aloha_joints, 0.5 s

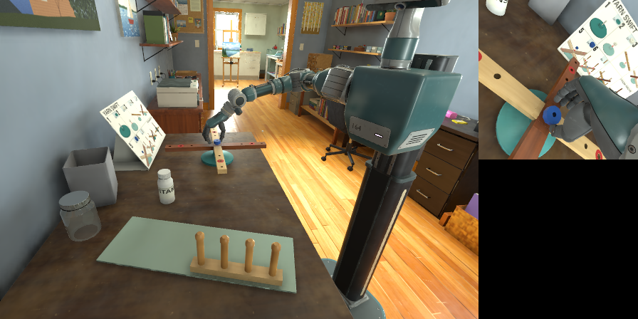R joints 107 109 -120 104 72 -42 9, 386 -543 880, -1 -6 -100, 99 -14 0, 40, tips 7 18 124, 21 73 125, 4 73 125, -13 74 122, -27 76 109. Torso joints 686. Base. Camera 711 454 1318, -37 -81 -46, -92 40 3
[1.866, 1.900, -2.099, 1.815, 1.249, -0.727, 0.166, 0.42, 0.007, 0.018, 0.124, 0.021, 0.073, 0.125, 0.004, 0.073, 0.125, -0.013, 0.074, 0.122, -0.027, 0.076, 0.109, 0.686, 0.000, 0.000, 0.000]

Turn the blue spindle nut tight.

[1.854, 1.780, -2.121, 1.727, 1.279, -0.685, 0.206, 0.40, 0.018, 0.020, 0.125, 0.021, 0.073, 0.125, 0.004, 0.074, 0.125, -0.013, 0.074, 0.122, -0.027, 0.076, 0.110, 0.686, 0.000, 0.001, 0.004]
